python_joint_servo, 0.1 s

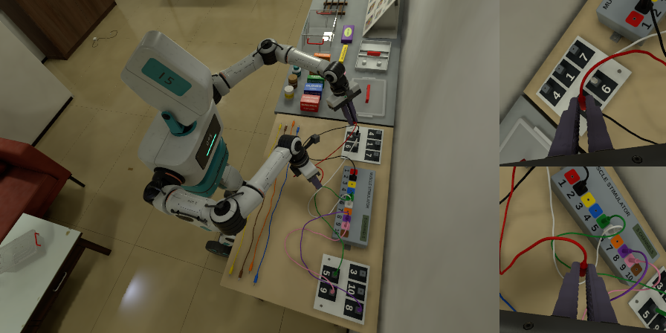R joints 107 13 -99 86 -94 80 30, 553 -13 167, 37 0 -93, 64 -72 26, 11. L joints 105 47 -104 72 -84 66 -22, 652 326 153, 39 -10 -91, -69 -69 -22, 11. Torso joints 311. Base. Camera 594 -500 1129, -28 45 -85, 95 28 -17
right.servo_j([1.871, 0.222, -1.735, 1.502, -1.637, 1.389, 0.531])
right.gripper.move(0.011)
left.servo_j([1.828, 0.823, -1.823, 1.262, -1.460, 1.155, -0.390])
left.gripper.move(0.011)
torso.move(0.311)
base.move(0.000, 0.000, 0.000)

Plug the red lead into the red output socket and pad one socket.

right.servo_j([1.851, 0.143, -1.727, 1.419, -1.728, 1.300, 0.661])
right.gripper.move(0.000)
left.servo_j([1.771, 0.803, -1.769, 1.161, -1.418, 1.047, -0.380])
left.gripper.move(0.000)
